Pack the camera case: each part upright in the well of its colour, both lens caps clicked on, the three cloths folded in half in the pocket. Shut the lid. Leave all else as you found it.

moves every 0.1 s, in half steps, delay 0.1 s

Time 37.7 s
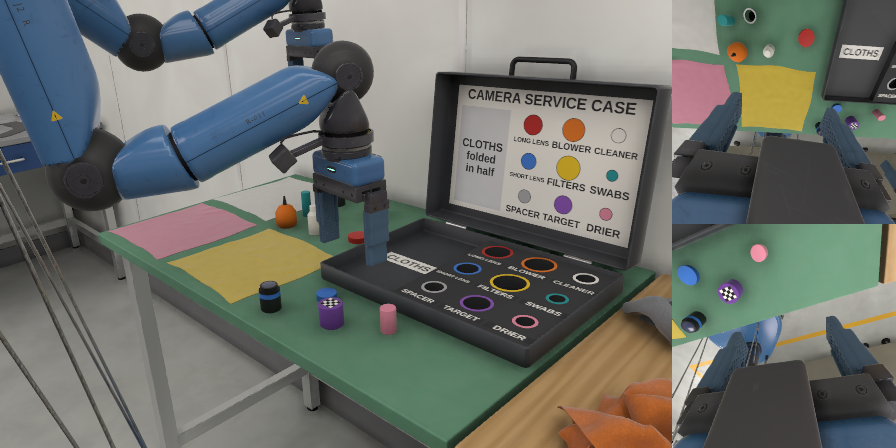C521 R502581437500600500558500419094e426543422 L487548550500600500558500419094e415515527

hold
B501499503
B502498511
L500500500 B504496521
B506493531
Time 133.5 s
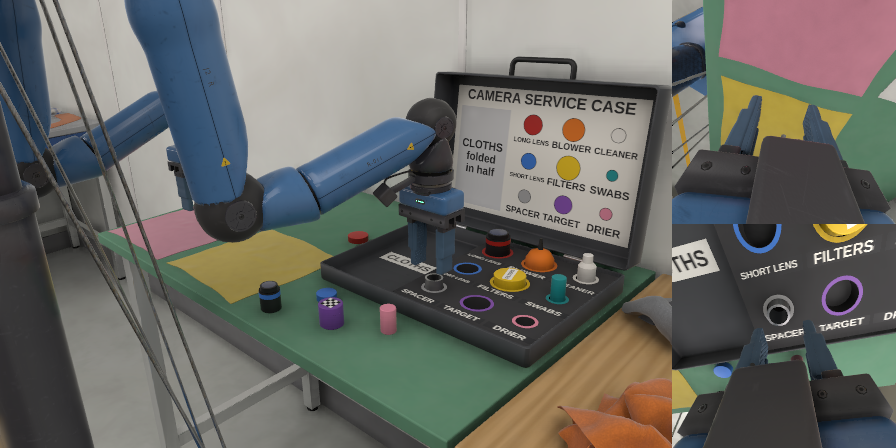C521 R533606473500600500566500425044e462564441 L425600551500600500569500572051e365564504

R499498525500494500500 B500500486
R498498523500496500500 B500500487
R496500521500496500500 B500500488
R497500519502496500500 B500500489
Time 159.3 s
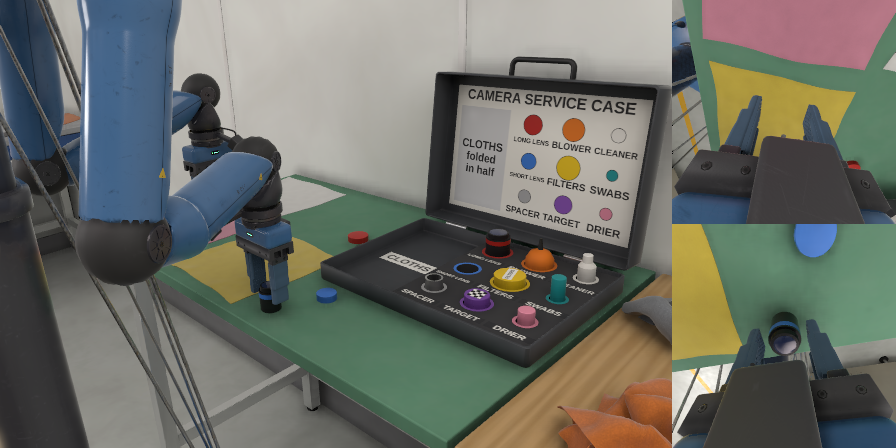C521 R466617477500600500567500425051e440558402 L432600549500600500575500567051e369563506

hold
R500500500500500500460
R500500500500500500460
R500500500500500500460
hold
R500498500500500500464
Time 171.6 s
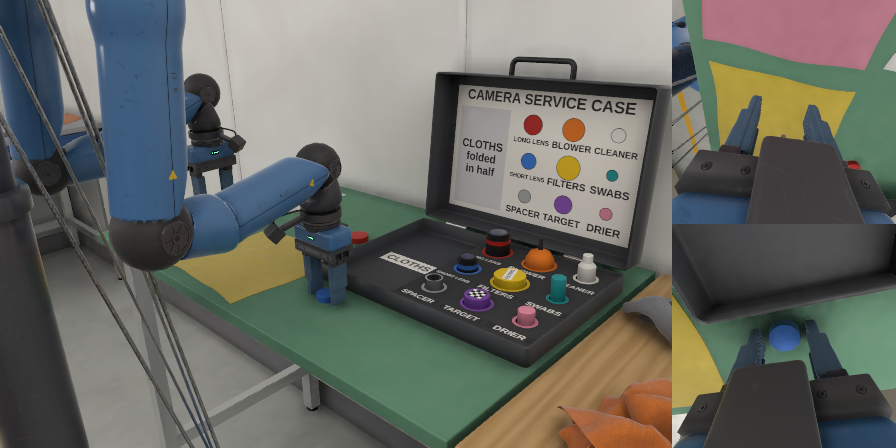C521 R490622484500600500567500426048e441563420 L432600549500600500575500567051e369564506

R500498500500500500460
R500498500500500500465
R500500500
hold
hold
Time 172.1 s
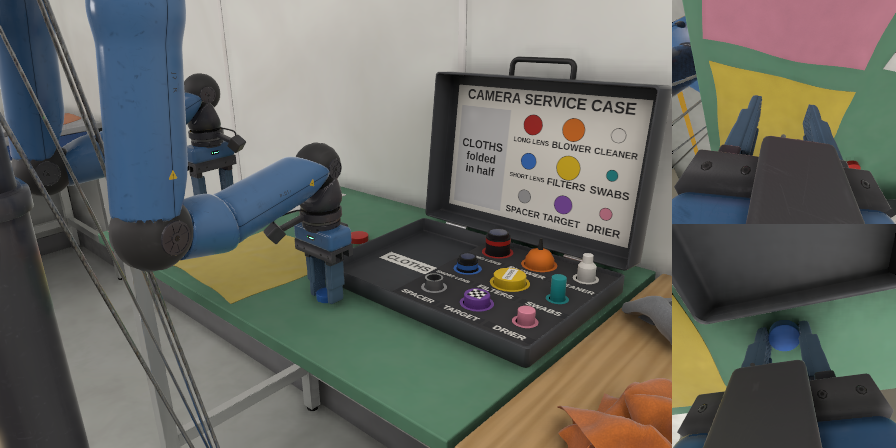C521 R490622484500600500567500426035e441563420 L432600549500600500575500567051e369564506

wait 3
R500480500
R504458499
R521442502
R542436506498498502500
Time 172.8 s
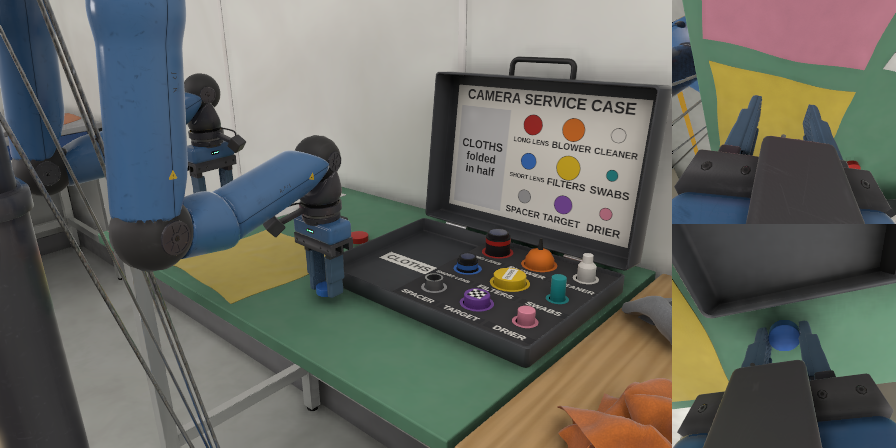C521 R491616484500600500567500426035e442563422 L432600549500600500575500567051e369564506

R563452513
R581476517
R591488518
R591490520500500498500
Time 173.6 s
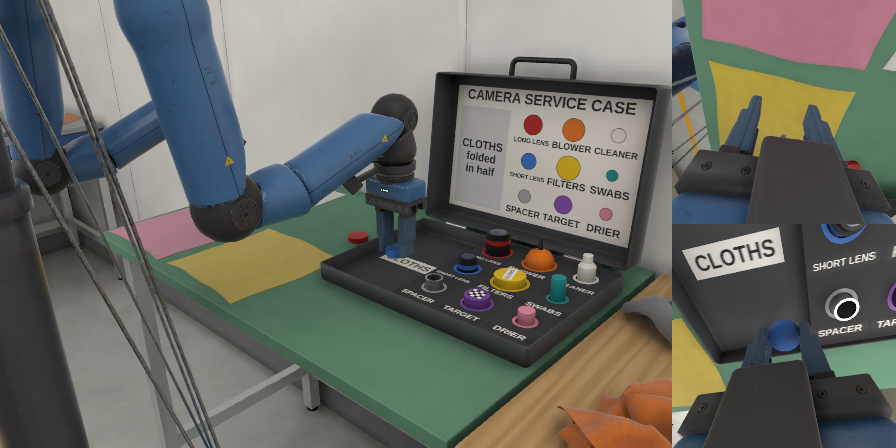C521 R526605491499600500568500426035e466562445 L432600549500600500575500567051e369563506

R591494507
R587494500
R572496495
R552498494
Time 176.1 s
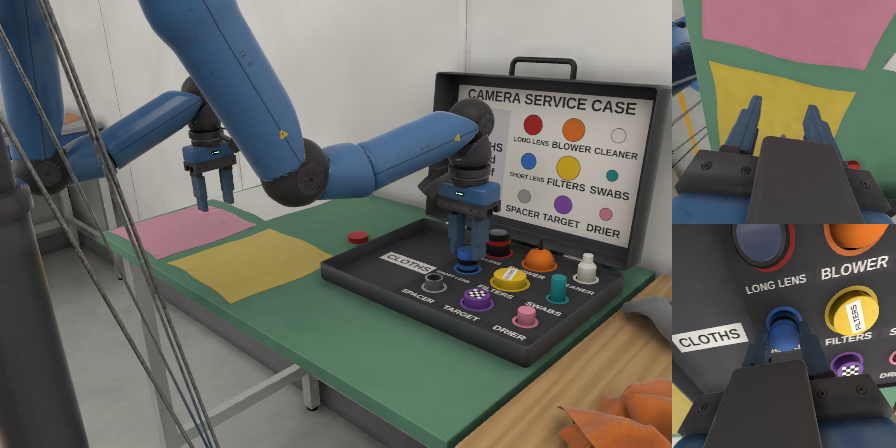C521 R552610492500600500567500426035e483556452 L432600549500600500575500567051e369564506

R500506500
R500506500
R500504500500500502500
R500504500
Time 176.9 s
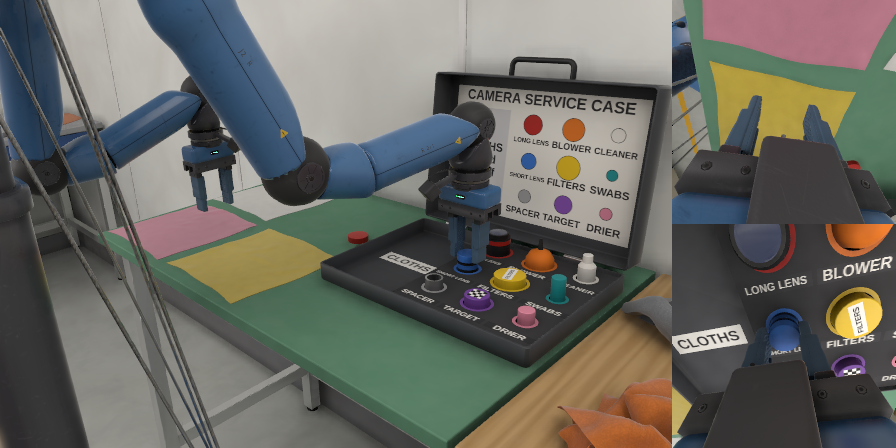C521 R552611492500600500567500426035e484556452 L432600549500600500575500567051e369563506

R500500500
hold
hold
hold
R500502500
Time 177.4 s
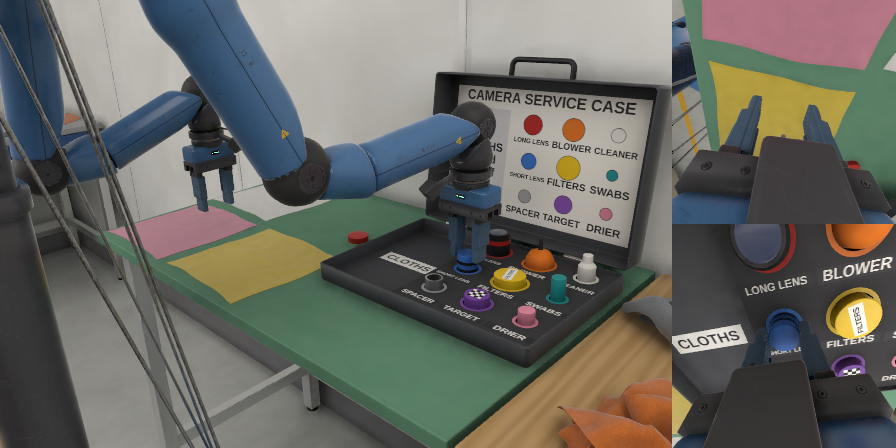C521 R552611492499600500567501426035e484556452 L432600549500600500575500567051e369564506

hold
R500504500
R500510500
R500514500
R500518500
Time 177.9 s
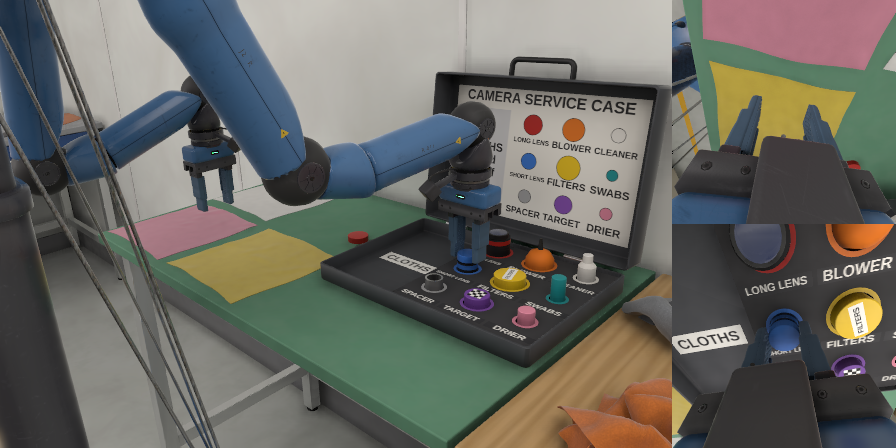C521 R552611492500600500567500426035e484556452 L432600549500600500575500567051e369563506

R500518500
hold
R500520500
R500522500
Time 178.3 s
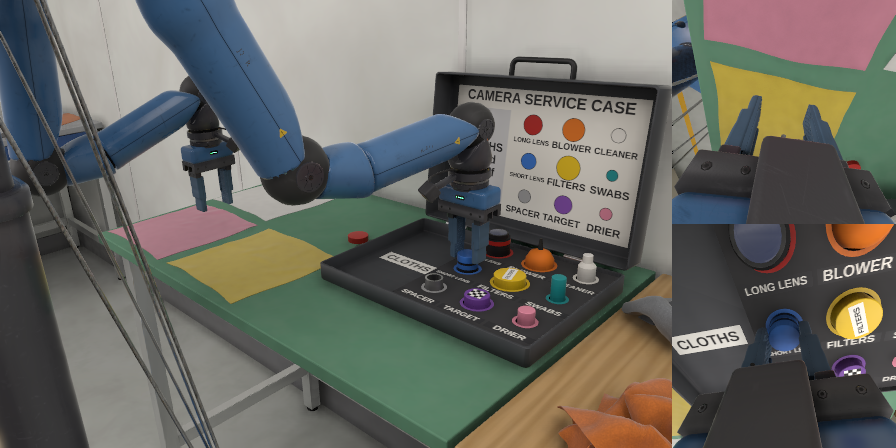C521 R552612492500600500567500426035e484556452 L432600549500600500575500567051e369563506

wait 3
R500520500
hold
hold
R500516498
R500512498
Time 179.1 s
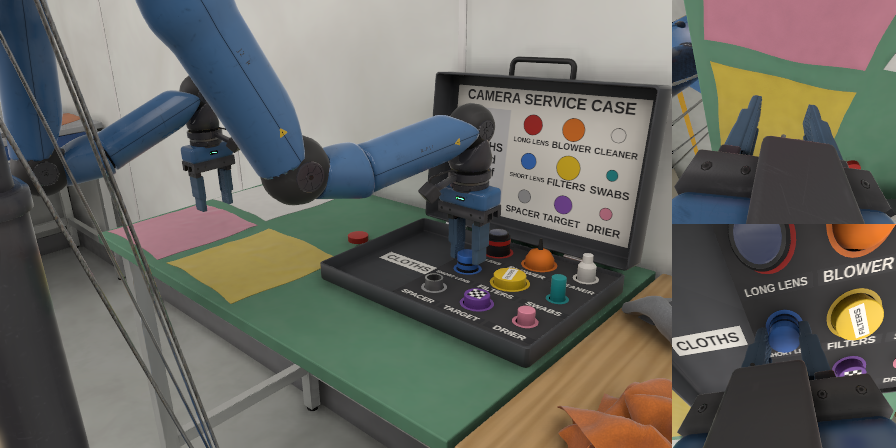C521 R552612493500600500567500426035e484556452 L432600549500600500575500567051e369564506

R498506500
R498502500
hold
hold
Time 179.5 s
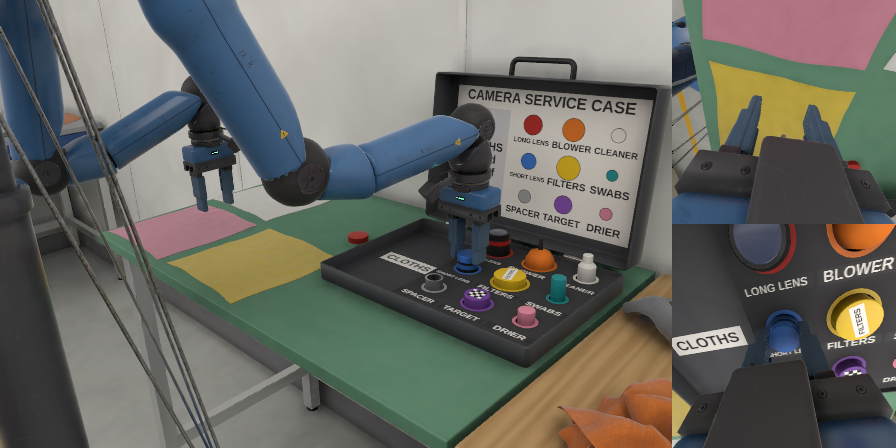C521 R552612493500600500567500426035e484556452 L433600549500600500575500567051e369564506

hold
R500498500
R500494500
R500492500
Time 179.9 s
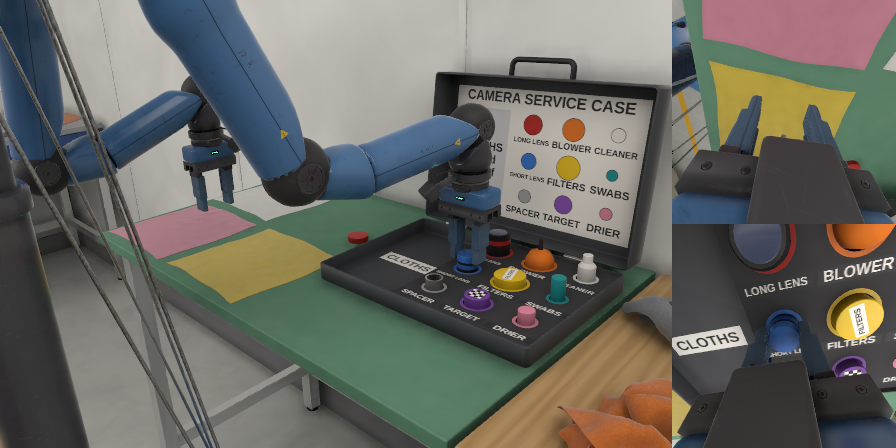C521 R552612493499600500567501426035e484556452 L432600549500600500575500567051e369564506

R500492500
R500494498
hold
hold
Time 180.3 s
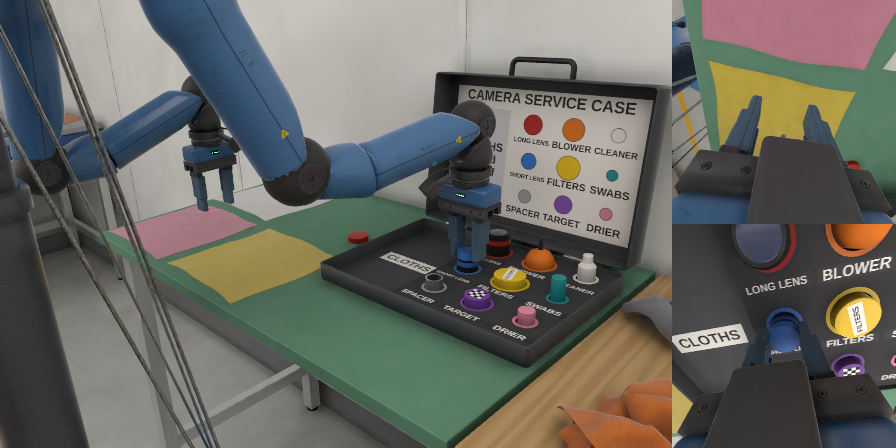C521 R552610492499600500567501426035e484556452 L432600549500600500575500567051e369564506

hold
R500502500
R500506500498498498500
R498508500
R498506502
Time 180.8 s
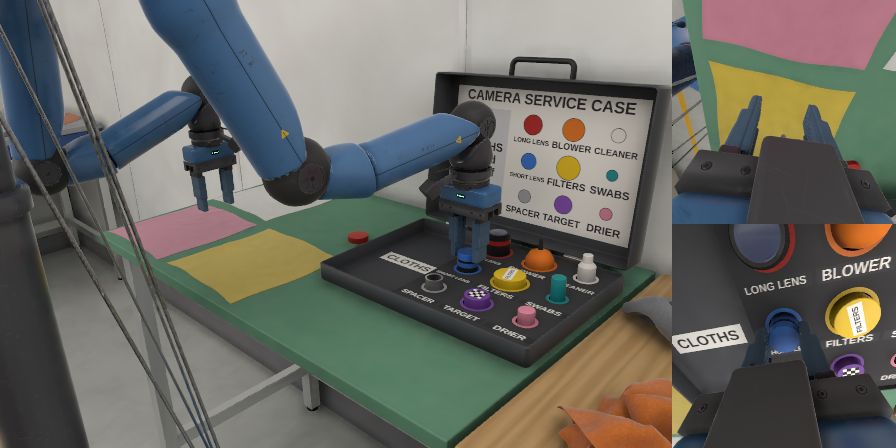C521 R552611492500600499568499426035e483556452 L433600549500600500575500567051e369564506

R500504500
hold
hold
R500502500500500500515
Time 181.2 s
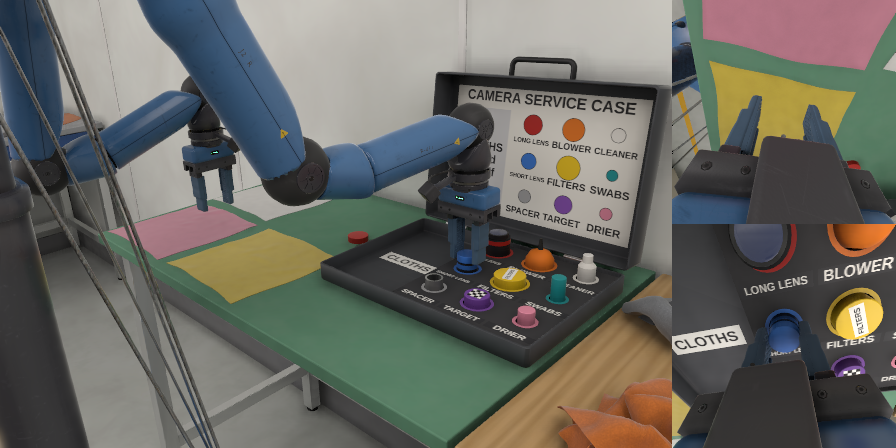C521 R552612492500600499568499426035e484556452 L432600549500600500575500567051e369563506

hold
hold
hold
hold
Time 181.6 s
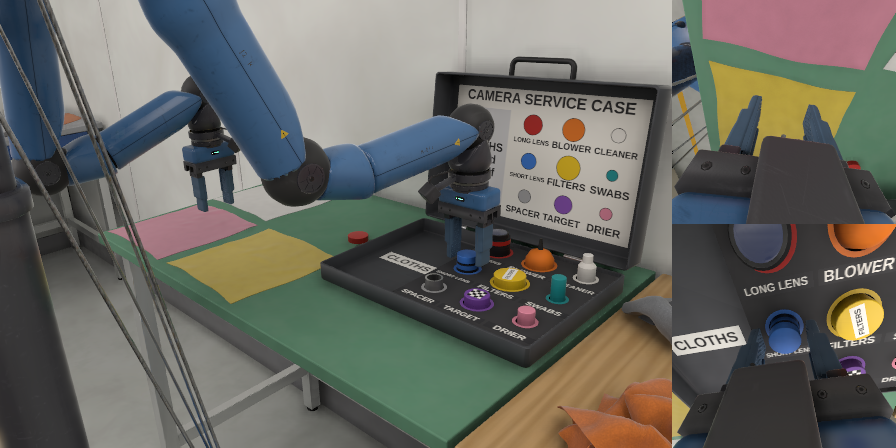C521 R552612492500600499568499426050e483556452 L432600549500600500575500567051e369564506

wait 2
R500484500
R498470502502502500500
R493468507
R489472508
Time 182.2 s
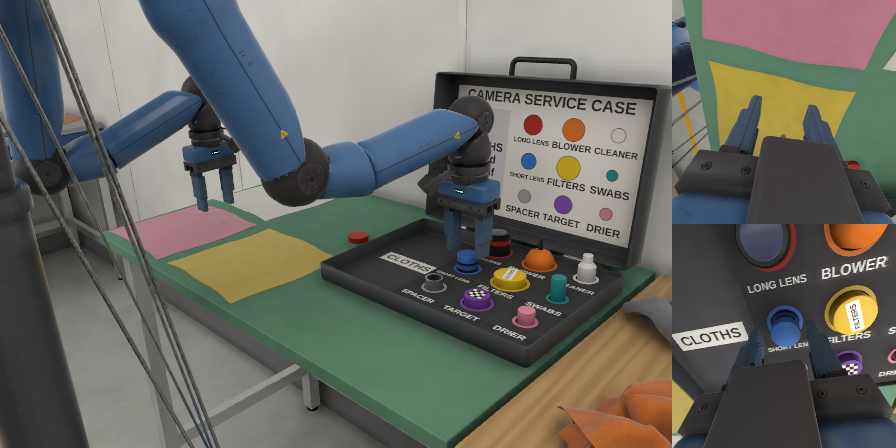C521 R552607493500600500567500426050e483556452 L433600549500600500575500567051e369564506

R493482505
hold
R500500500
hold
R498500502
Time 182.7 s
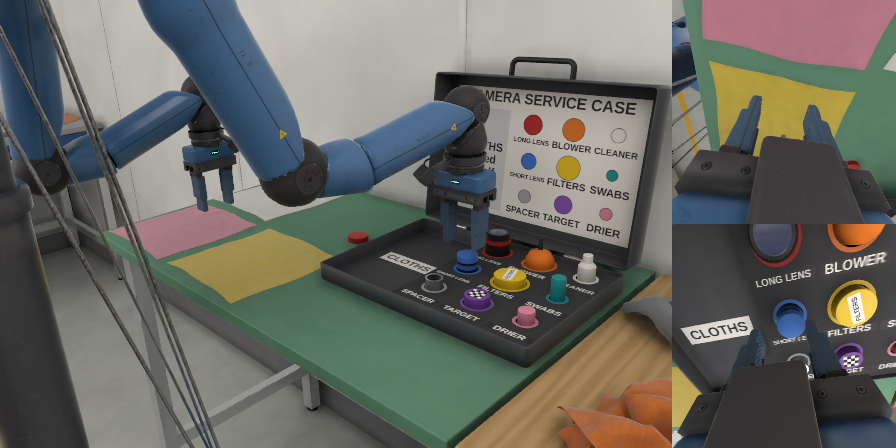C521 R551605494500600500567500426050e483556452 L432600549500600500575500567051e369564506

R486500515
R473500531500500500503
R459502550
R445502563500500500506
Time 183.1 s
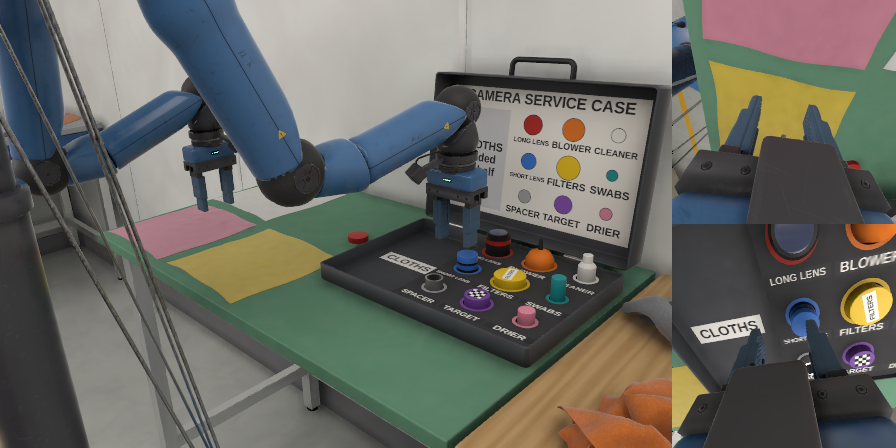C521 R545605501500600500567500426050e481556454 L432600549500600500575500567051e369564506

R440504570
R442504570500500502508
R442502570
R442502570
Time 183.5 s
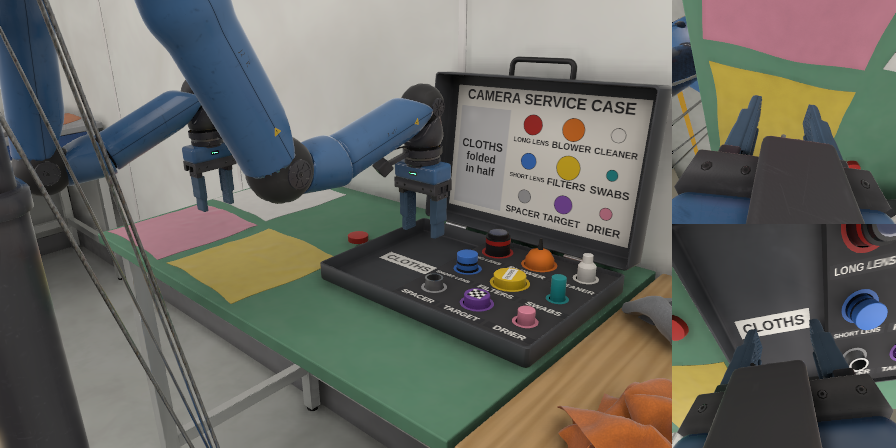C521 R532606516500600500567500426058e477556459 L432600549500600500575500567051e369564506

R442502570
R442502570502498500504
R442506570
R442510570500500502500
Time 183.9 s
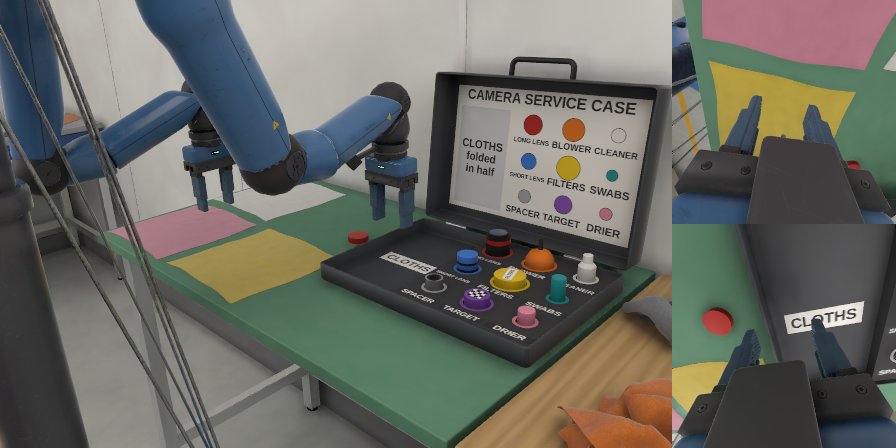C521 R519607531500600500567500426062e474555466 L432600549500600500575500567051e369564506

R444516570
R445522565
R455522551
R468516536
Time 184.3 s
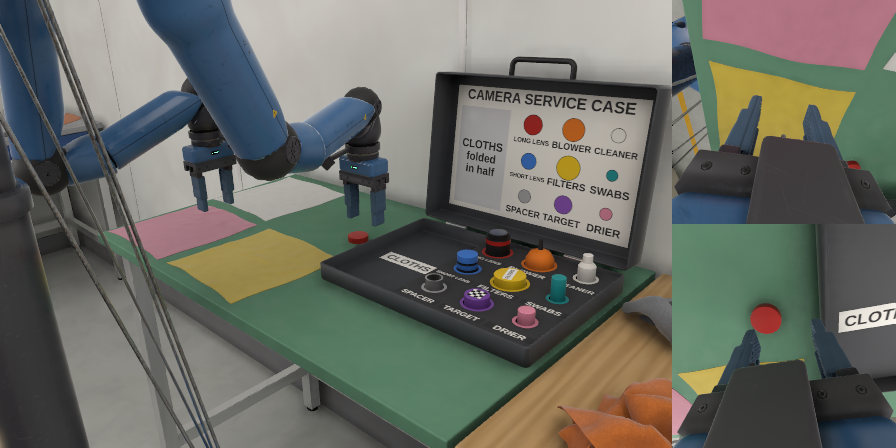C521 R508612545500600500567500426062e472552474 L432600549500600500575500567051e369564506

R485508519
hold
hold
hold
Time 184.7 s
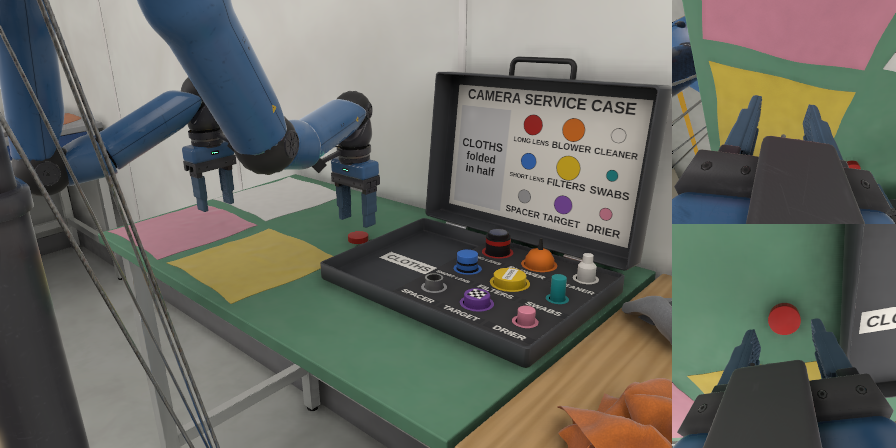C521 R506613548500600500567500426062e471551476 L432600549500600500575500567051e369564506

hold
R500508500500500500497
R500520500500500498496
R500530500
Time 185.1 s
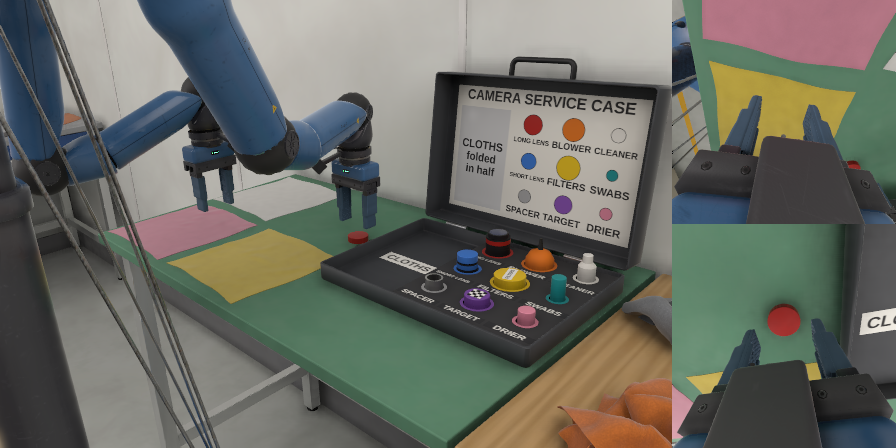C521 R506615548500600500567500426062e471551476 L432600549500600500575500567051e369564506

R500536498
R500534500
R500524500
R500512500
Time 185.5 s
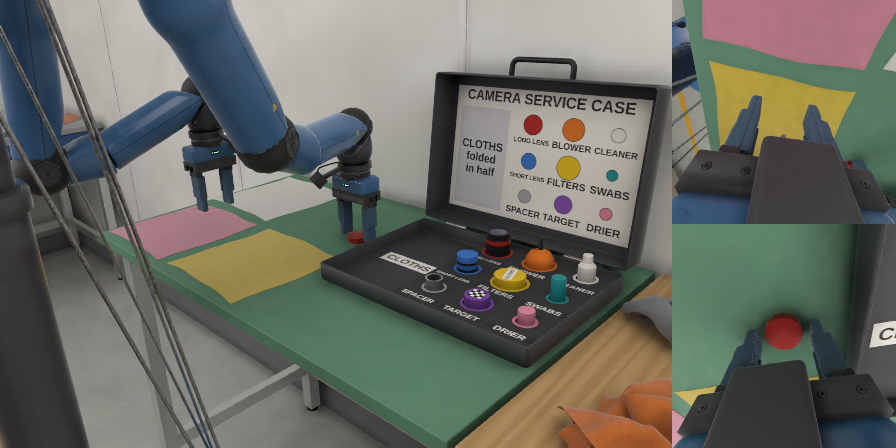C521 R506622548500600500567500426058e471550476 L432600549500600500575500567051e369564506

hold
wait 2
R500498500500500500460
R500498500500500500460
R498500500500500500460
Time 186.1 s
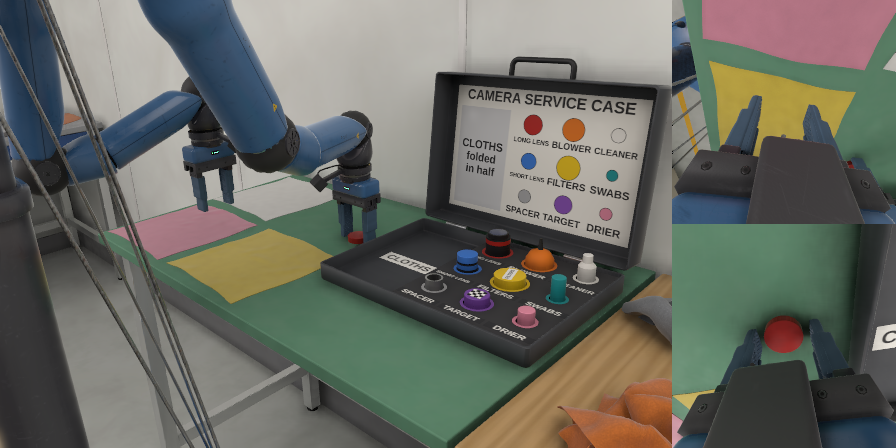C521 R506622548500600500567500426058e471550476 L432600549500600500575500567051e369564506

hold
R500500498500500500460
R500498500500500500490
R500498500500500500490
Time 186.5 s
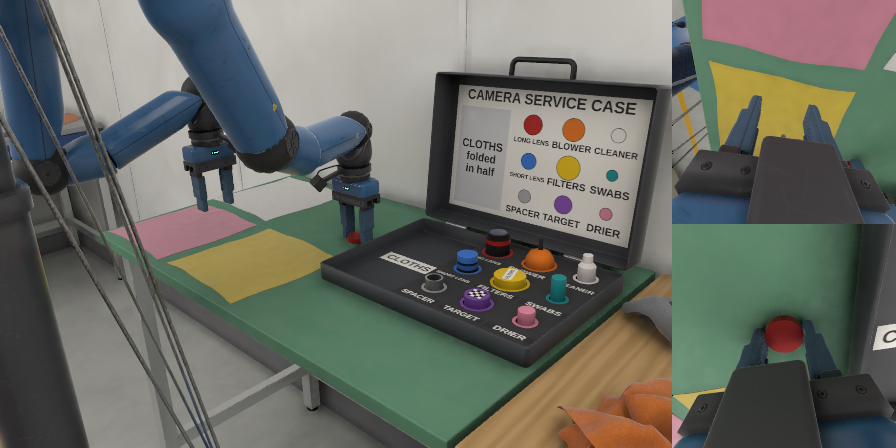C521 R506622548500600500567500426043e471550476 L432600549500600500575500567051e369564506

R500500500500500500490
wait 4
R502480500
R504460499
R515442493
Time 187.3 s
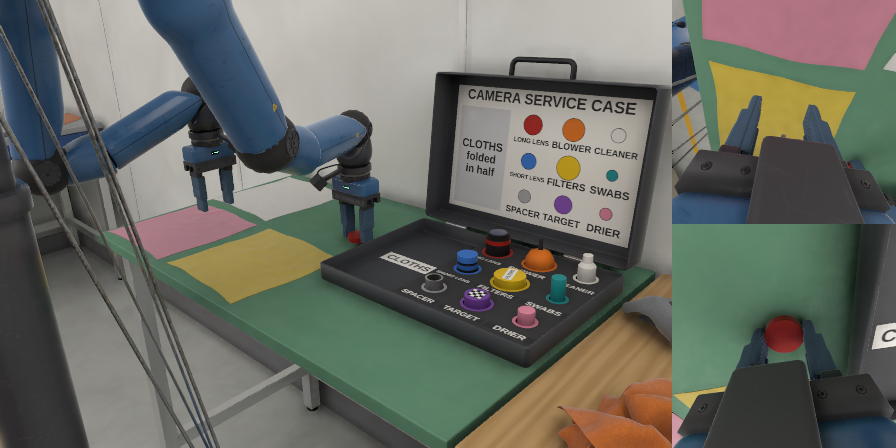C521 R506618548500600500567500426043e471551476 L432600549500600500575500567051e369564506

R528434485
R546448473
R560466462
R571478456
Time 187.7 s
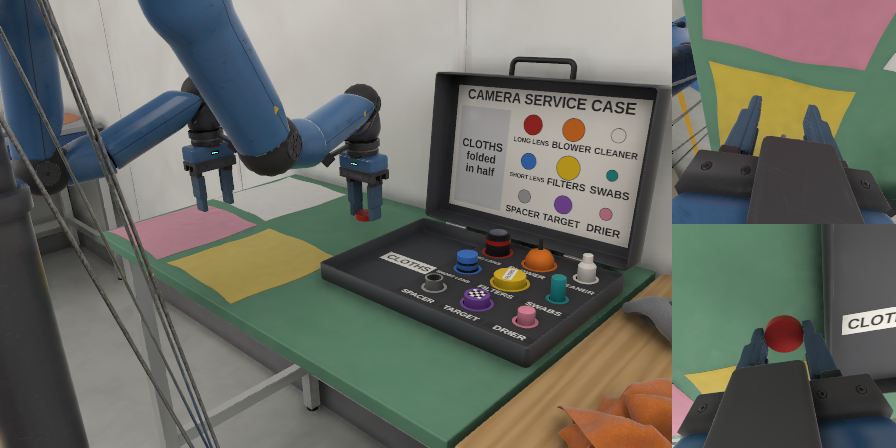C521 R514607543500600500567500426043e475551473 L432600549500600500575500567051e369564506

R573484456
R573484458
R572484458
R571484456
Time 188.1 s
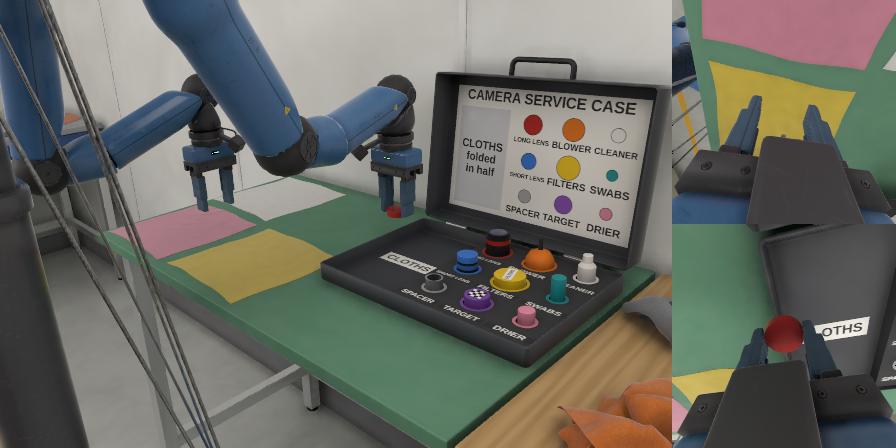C521 R530604534500600500567500426043e481550471 L433600549500600500575500567051e369564506

R571484456
R573486456
R573488456
R571490454
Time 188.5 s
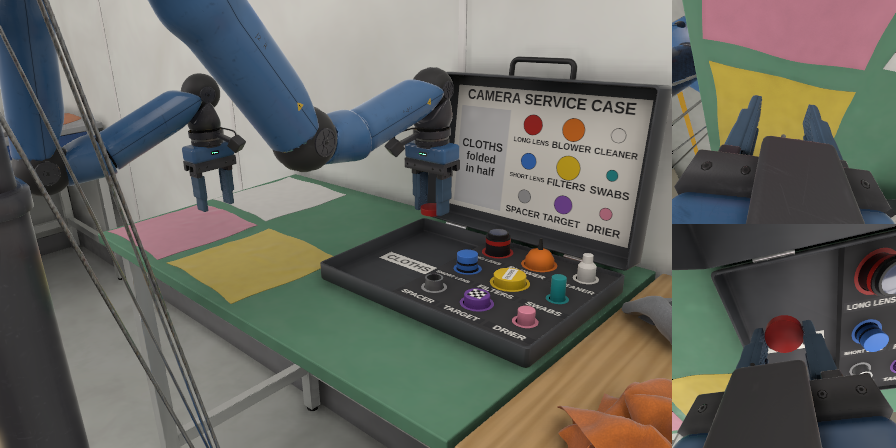C521 R546600524500600500567500426043e489547469 L432600549500600500575500567051e369563506

R570492452
R568496451
R566498451
R553498459
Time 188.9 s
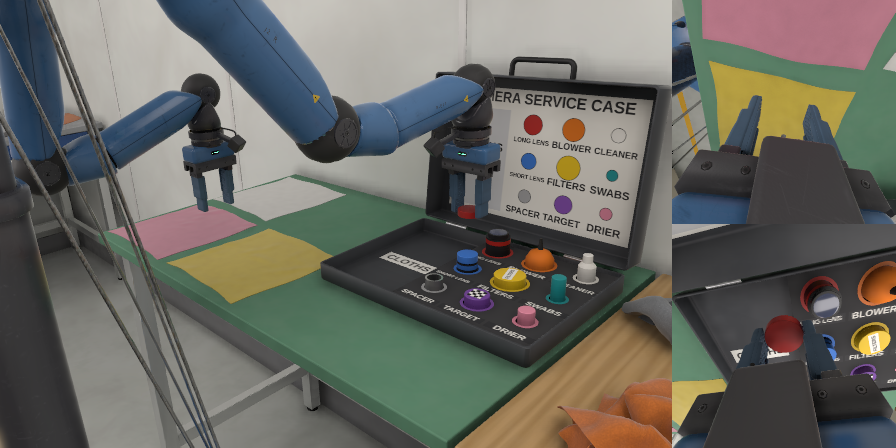C521 R561599513500600500567500426043e498543466 L432600549500600500575500567051e369564506

R538498473
R518500486
hold
R500498500
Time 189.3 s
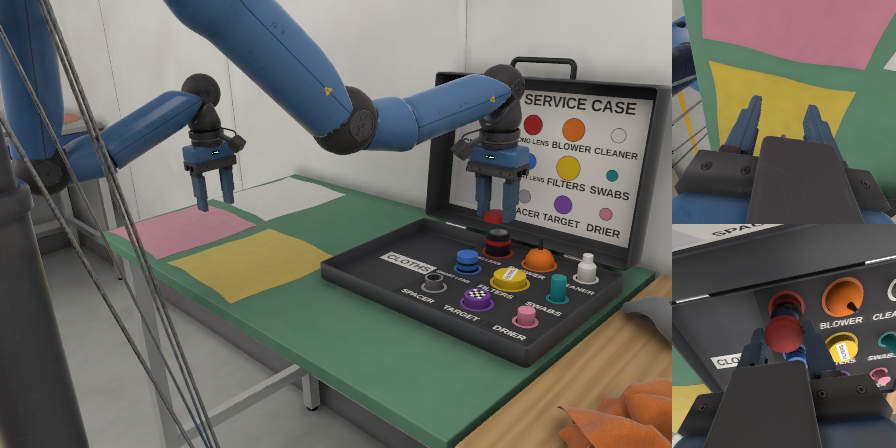C521 R568599508500600500567500426043e501542465 L433600549500600500575500567051e369564506

hold
R500500500
R502506500
R502512500
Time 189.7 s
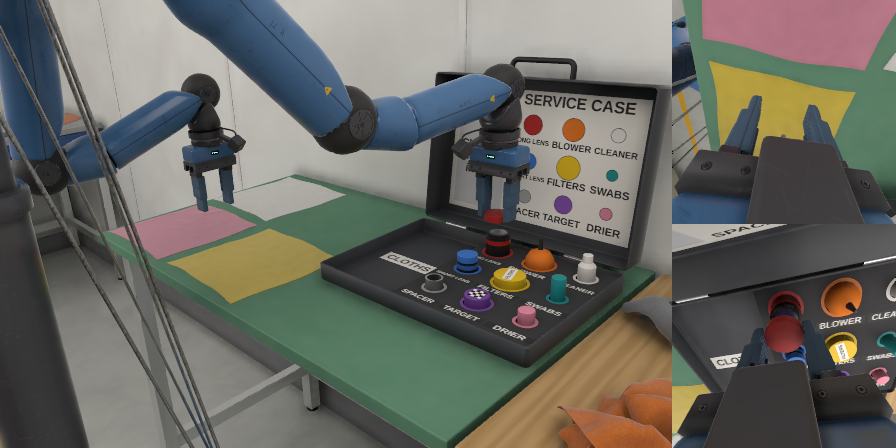C521 R568599508500600500567500426043e501542465 L432600549500600500575500567051e369564506

R502518498
R504522497
R502520500
R500514500
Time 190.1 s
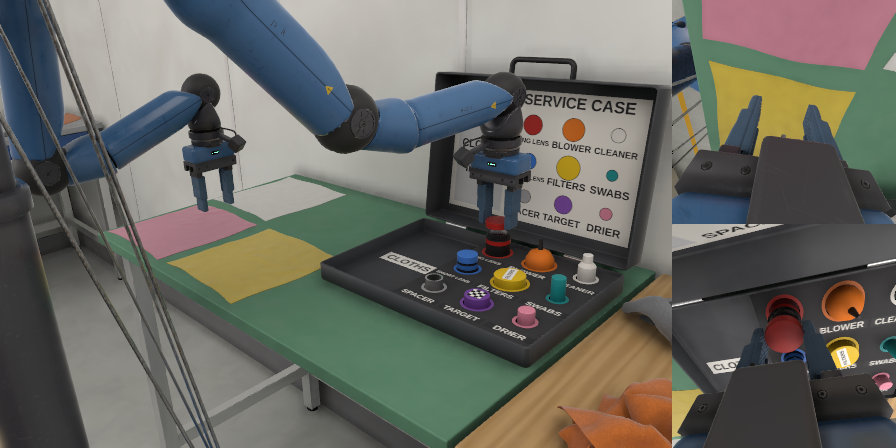C521 R569604508500600500567500426043e502541465 L432600549500600500575500567051e369564506

hold
hold
hold
R500502500
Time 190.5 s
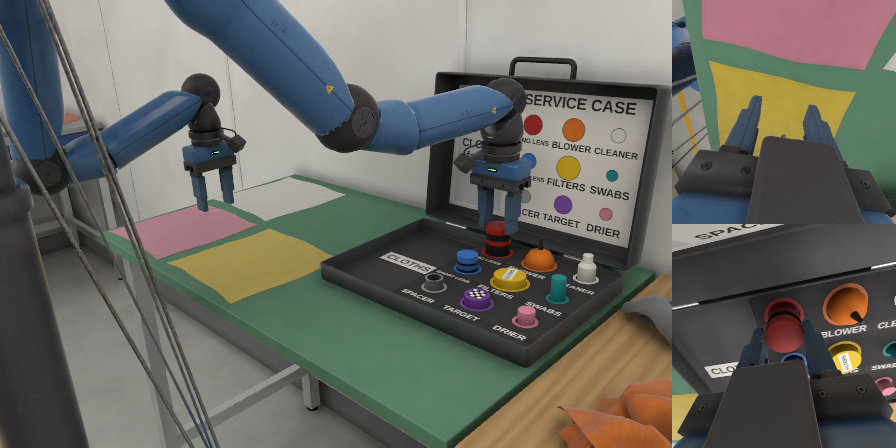C521 R569605508500600500567500426043e502541465 L432600549500600500575500567051e369564506

R500504500
R500504500
R500506500
R500506500
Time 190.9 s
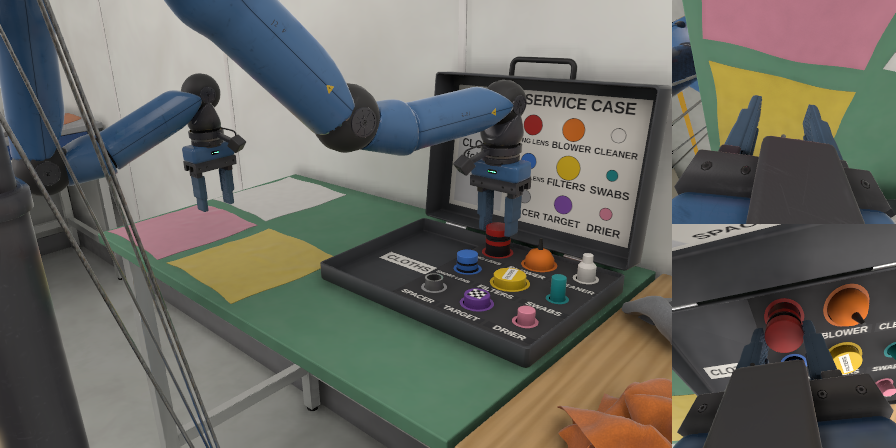C521 R569606508500600500567500426043e502541465 L432600549500600500575500567051e369564506

R500504500500502500500
R500504500
R500506500
R500508498
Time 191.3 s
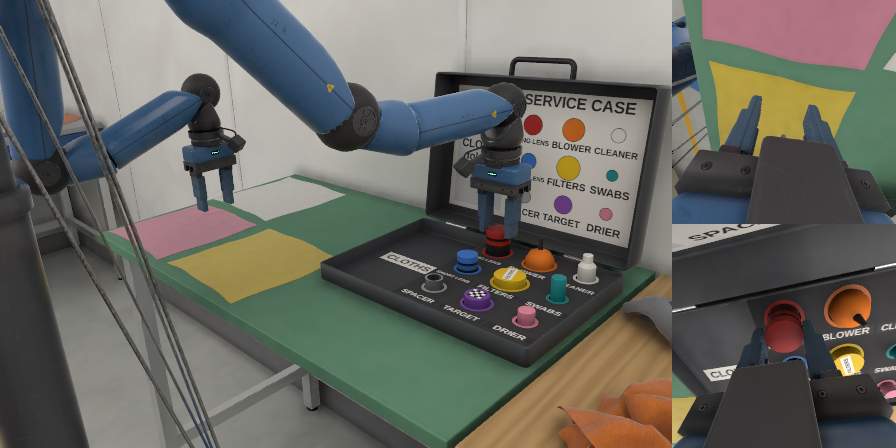C521 R569607508500600500567500425043e502541465 L432600549500600500575500567051e369563506

R500510498
R500512498
R500502500
hold
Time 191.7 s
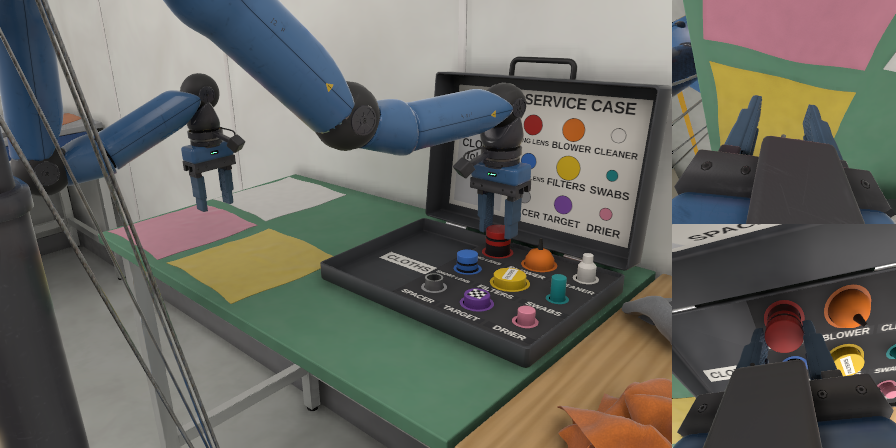C521 R569607508500600500567500425043e502541465 L432600549500600500575500567051e369564506

hold
hold
hold
hold
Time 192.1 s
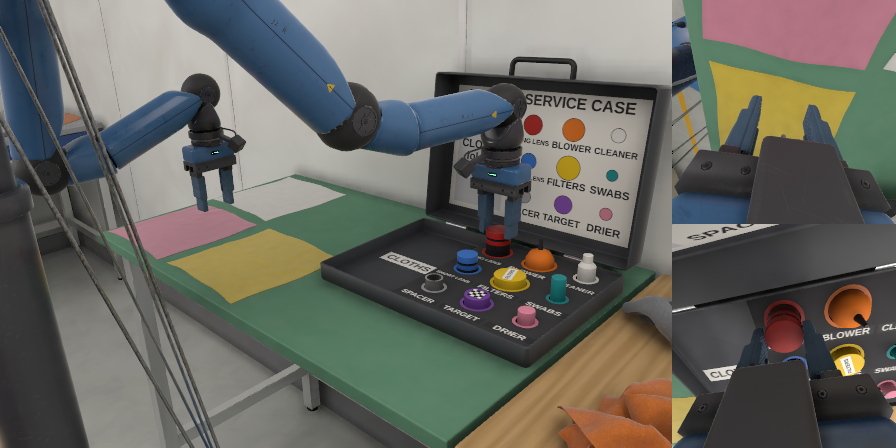C521 R569607508500600500567500425043e502541465 L432600549500600500575500567051e369564506

R500502500
R500506498
R500512498
R500516500
R500520500
R500522498
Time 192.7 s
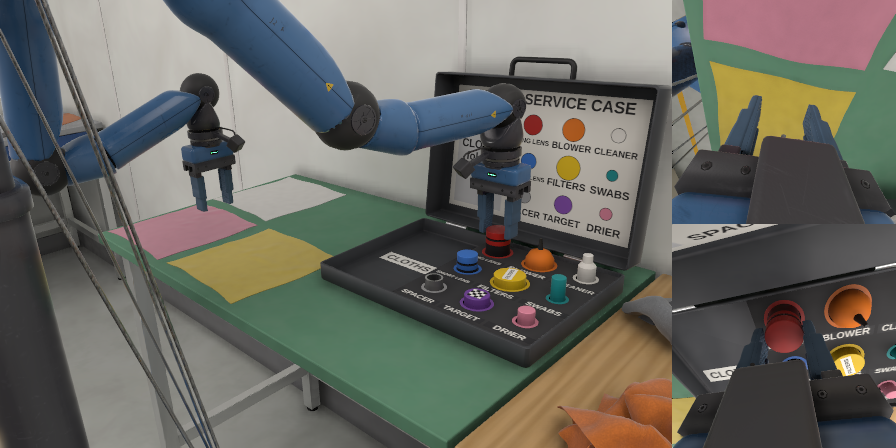C521 R569607508500600500567500425043e503540466 L432600549500600500575500567051e369563506

R500524498
hold
R500524498498500502500
hold
hold
